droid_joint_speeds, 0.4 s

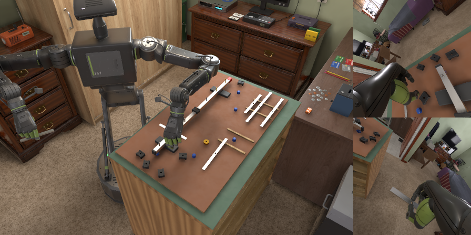R joints 90 88 -87 126 82 -56 16, 403 -312 1011, 0 0 -100, 91 42 0, 3, tips 18 33 107, 18 58 108, 6 45 63, -10 43 55, -22 42 51. L joints 68 67 -66 111 70 -62 9, 497 288 977, 5 14 -99, -85 53 3, 13, tips 15 -27 124, 15 -67 126, 6 -43 74, -10 -40 66, -22 -39 59. Torso joints 436. Base. Camera 1304 229 1926, -71 7 -70, 12 99 -3

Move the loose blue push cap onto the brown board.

[0.00, 0.00, 0.00, 0.00, 0.01, -0.01, 0.00, 1.00, 0.000, 0.000, 0.000, 0.000, 0.000, 0.000, 0.000, 0.000, 0.000, 0.000, 0.000, 0.000, 0.000, 0.000, 0.000, 0.02, -0.25, 0.08, -0.79, 1.29, -0.25, -1.02, 0.85, 0.000, 0.003, -0.001, 0.000, 0.000, 0.000, 0.000, 0.000, 0.000, 0.000, 0.000, 0.000, 0.000, 0.000, 0.000, -0.002, 0.000, 0.000, 0.000]
